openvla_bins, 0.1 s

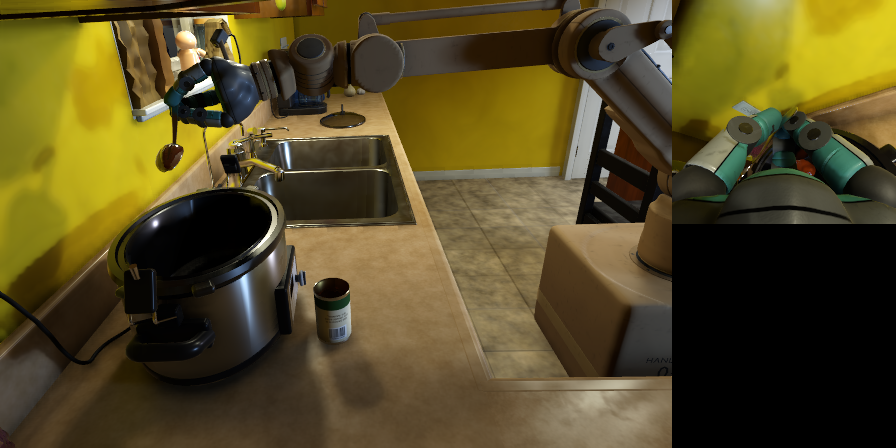R -241 -183 667, -94 33 -12, 14 67 73, 0, tips 0 -13 120, 7 4 118, -8 5 119. Camera 446, -5 -90 -43

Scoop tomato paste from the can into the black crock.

127 137 126 151 122 125 0 128 128 128 128 128 128 128 128 128
